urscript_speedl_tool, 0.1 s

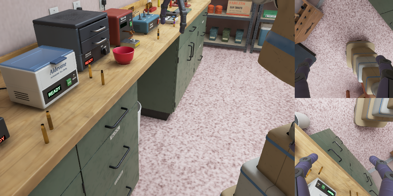R 85 214 854, -3 100 -1, 44 0 -90, 107, tips 0 -62 146, 0 61 147. L 217 201 162, 0 100 0, -40 0 92, 126, tips 0 75 146, 0 -74 147. Camera 637, 0 51 86, 100 0 0

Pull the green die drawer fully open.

speedl(in_tool([-0.017, -0.080, 0.165, 0.12, -0.46, -0.52]), a=5) # right
rq_move(70) # right
set_thumb([0.000, 0.013, 0.006]) # right
set_index([0.000, -0.033, 0.006]) # right
speedl(in_tool([0.000, 0.000, 0.000, 0.00, 0.00, 0.00]), a=5) # left
rq_move(0) # left
set_thumb([0.000, 0.000, 0.000]) # left
set_index([0.000, 0.000, 0.000]) # left
